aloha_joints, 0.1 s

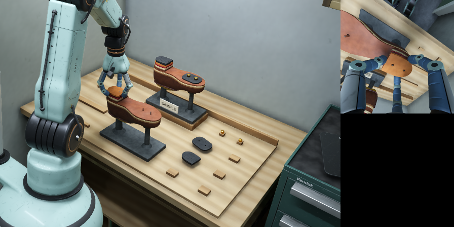R joints -20 3 121 -5 48 -67, 344 127 206, 1 -1 -100, -1 100 -1, 53, tips 0 -34 146, 30 18 146, -31 17 146. Torso joints 256. Base. Camera -554 -706 962, 69 45 -57, 59 -80 7
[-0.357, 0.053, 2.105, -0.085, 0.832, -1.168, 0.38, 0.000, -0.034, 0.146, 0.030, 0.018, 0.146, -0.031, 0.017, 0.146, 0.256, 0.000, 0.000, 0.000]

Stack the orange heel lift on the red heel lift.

[-0.357, 0.059, 2.109, -0.086, 0.821, -1.167, 0.27, 0.000, -0.029, 0.145, 0.021, 0.014, 0.144, -0.021, 0.013, 0.144, 0.256, 0.000, 0.000, 0.000]
